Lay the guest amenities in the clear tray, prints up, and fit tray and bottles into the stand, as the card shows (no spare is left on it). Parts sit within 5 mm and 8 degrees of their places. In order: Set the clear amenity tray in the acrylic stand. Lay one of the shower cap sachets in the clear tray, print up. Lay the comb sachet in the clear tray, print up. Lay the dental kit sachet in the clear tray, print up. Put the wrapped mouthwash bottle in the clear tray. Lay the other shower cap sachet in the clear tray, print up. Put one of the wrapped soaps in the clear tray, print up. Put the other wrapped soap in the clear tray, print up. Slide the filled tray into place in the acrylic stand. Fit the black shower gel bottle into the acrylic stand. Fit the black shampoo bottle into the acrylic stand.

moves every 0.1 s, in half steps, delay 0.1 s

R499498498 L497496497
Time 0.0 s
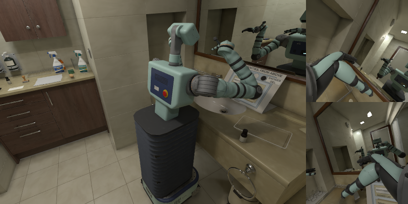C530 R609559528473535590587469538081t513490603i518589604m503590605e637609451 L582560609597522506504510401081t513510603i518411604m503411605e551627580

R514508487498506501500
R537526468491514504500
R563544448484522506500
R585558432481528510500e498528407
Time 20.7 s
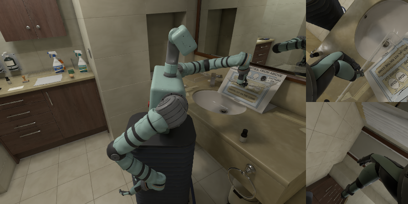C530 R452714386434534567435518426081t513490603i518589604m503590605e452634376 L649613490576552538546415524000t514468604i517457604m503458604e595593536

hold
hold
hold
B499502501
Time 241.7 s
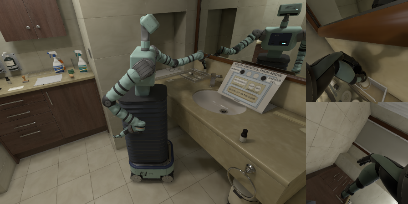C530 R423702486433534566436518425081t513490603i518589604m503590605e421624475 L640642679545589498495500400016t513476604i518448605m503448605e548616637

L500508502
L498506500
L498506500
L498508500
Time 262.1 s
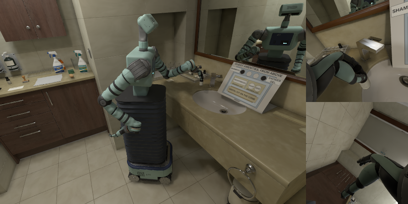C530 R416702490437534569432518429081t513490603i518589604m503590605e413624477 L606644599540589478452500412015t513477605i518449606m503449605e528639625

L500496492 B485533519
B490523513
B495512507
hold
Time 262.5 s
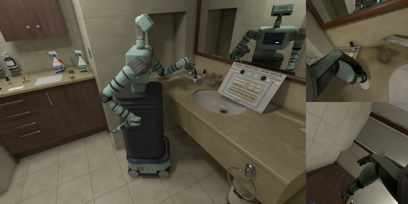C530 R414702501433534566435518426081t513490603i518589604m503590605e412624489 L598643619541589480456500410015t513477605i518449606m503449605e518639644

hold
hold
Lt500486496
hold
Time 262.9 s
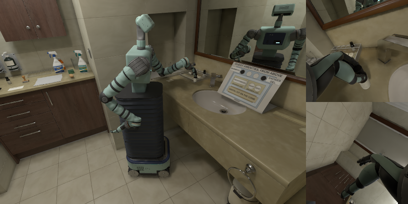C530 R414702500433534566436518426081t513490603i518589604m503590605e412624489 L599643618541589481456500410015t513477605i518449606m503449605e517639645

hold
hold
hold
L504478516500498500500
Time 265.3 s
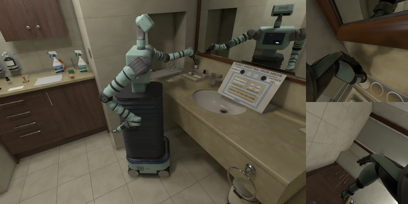C530 R414702501433534566436518426081t513490603i518589604m503590605e412624489 L622640711545589496493499400015t512476605i519449606m504449605e529609668

hold
hold
hold
hold
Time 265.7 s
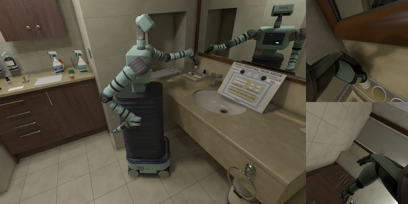C530 R414702501433534566436518426081t513490603i518589604m503590605e412624489 L623641713546589497494500400015t513476605i519449606m504449605e531608667

hold
L499496498
L499496498502500500500
L496500501510500502500
L493506502517500506500
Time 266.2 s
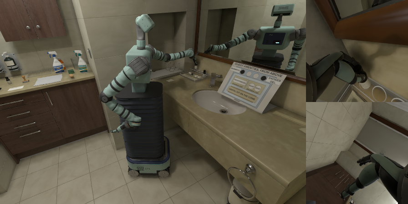C530 R414702501433534566436518426081t513490603i518589604m503590605e412624490 L623642714545589499494502400015t513476605i519449606m504449605e531608667

L496508501513500505500
L499506498
L499506498
L499508498
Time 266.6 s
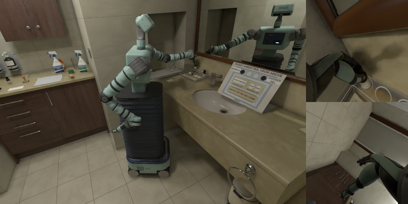C530 R414702501433534566436518426081t513490603i518589604m503590605e412624489 L622644714543590505494509401015t513476605i519449606m504449605e531609666

L499506498
L499504498
hold
hold
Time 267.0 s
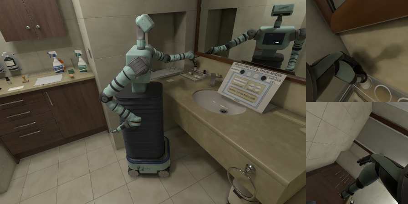C530 R414702501433534566436518426081t513490603i518589604m503590605e412624489 L622647714543590505494509401015t513476605i519449606m504449605e531610666

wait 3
L499494498
hold
hold
L499508498
L499522496
L499532496
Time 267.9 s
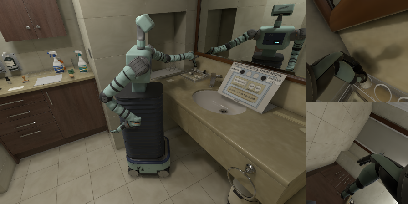C530 R414702501433534566436518426081t513490603i518589604m503590605e412624489 L622649714543590505494509401015t513476605i519449606m504449605e531610665

L499534498t504481494m500505497
L499524498
L499510498
L499502498
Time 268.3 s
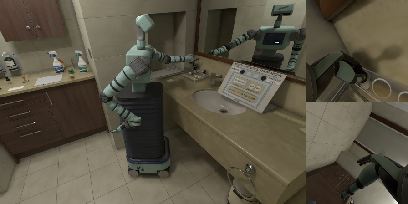C530 R414702501433534566436518426081t513490603i518589604m503590605e412624489 L622655714543590505494509401015t514477605i519449606m504449604e531612664

hold
hold
Lt501486496i498511496m500503499
Lt500495499i499504499m500501500
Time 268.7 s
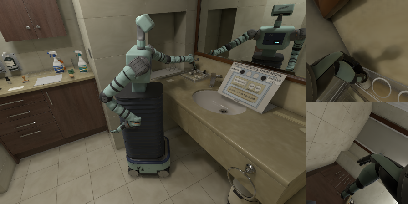C530 R414702501433534566436518426081t513490603i518589604m503590605e412624489 L622656714543590505494509401015t514477605i519449606m504449604e532612663

Lt500501500i500499500m500499500
Lt500501500i501499500m500499500
Lt500502500i501499500m500498500
Lt500502500i500498500m500497500
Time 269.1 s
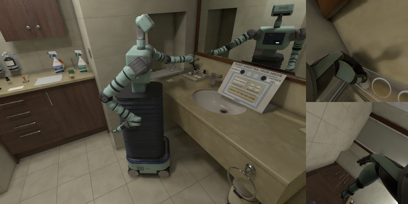C530 R414702501433534566436518426081t513490603i518589604m503590605e412624489 L622656714543590505494509401019t514479605i519447606m503448605e532612663

Lt500505500i500494499m500494500
Lt500510499i499487499m500489500
Lt499508499i499489499m500489500
Lt499504500
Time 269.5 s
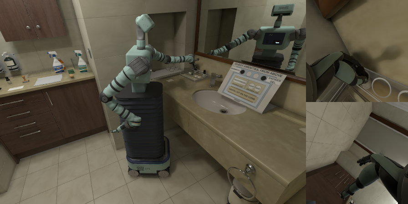C530 R414702501433534566436518426081t513490603i518589604m503590605e412624489 L622656714543590505494509401034t514485605i519438606m503440605e532612663

hold
hold
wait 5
L494490499
L488484497
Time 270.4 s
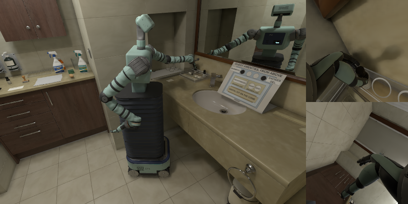C530 R414702501433534566436518426081t513490603i518589604m503590605e412624489 L622656714543590505494509401041t513488605i518434605m503434605e532612663

L474470496
L463456493
L461452492
L465458493e461498525
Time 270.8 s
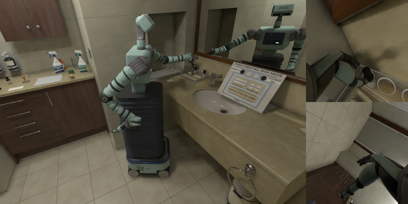C530 R414702501433534566436518426081t513490603i518589604m503590605e412624489 L617650713543590505494509401041t513487605i518434605m503434605e524614668

L481474495
hold
hold
hold
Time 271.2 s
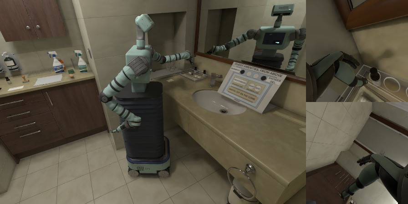C530 R414702501433534566436518426081t513490603i518589604m503590605e412624489 L612645713543590505494509401041t513487605i518434605m503434605e519614671

L499496498
L493492488t499505499i500495500m500494500
L486482472t499510499i500490500m500490500
L481474452t500509500
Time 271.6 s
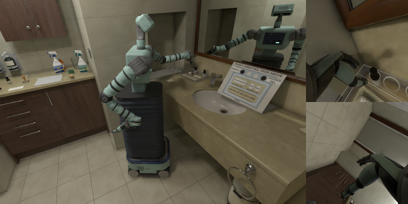C530 R414702501433534566436518426081t513490603i518589604m503590605e412624489 L612645712543590505494509401042t513488605i518433605m503433605e519614671

L477468436
L472464429
L471464427e483522494
L471464427e490520491
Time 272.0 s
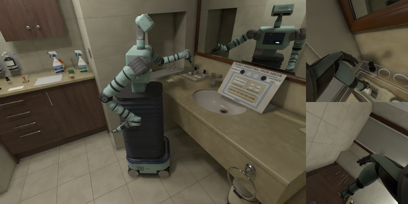C530 R414702501433534566436518426081t513490603i518589604m503590605e412624489 L607639699543590506494509401060t513497605i518424605m503425605e514619671

L473462427
L475466434
L479472445
L487480462
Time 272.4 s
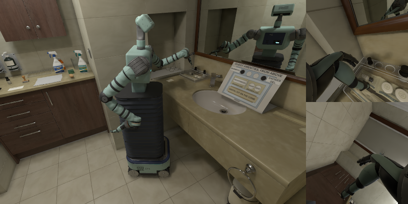C530 R414702501433534566436518426081t513490603i518589604m503590605e412624489 L600631684543590506494509401060t513497605i518424605m503425605e512624667

hold
L499496496
hold
hold
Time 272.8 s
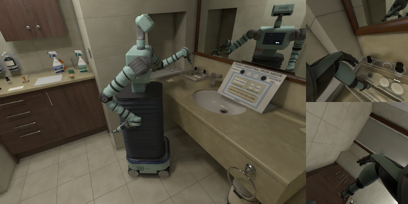C530 R414702501433534566436518426081t513490603i518589604m503590605e412624489 L599629680543590505494509401060t513497605i518424605m503425605e513627665

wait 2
L501498496
hold
L500498498
hold
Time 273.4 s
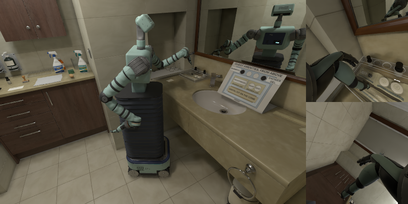C530 R414702501433534566436518426081t513490603i518589604m503590605e412624489 L599629679543590505494509401060t513497605i518424605m503425605e514627665

hold
hold
hold
hold
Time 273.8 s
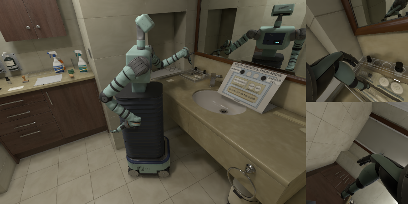C530 R414702501433534566436518426081t513490603i518589604m503590605e412624489 L599629679543590505494509401060t513497605i518424605m503425605e514627665

hold
hold
hold
hold
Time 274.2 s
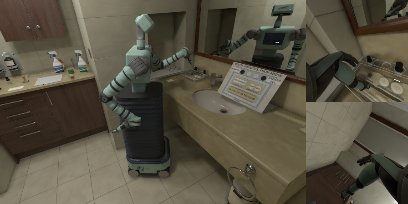C530 R414702501433534566436518426081t513490603i518589604m503590605e412624489 L599629679543590505494509401060t513497605i518424605m503425605e514627665

done
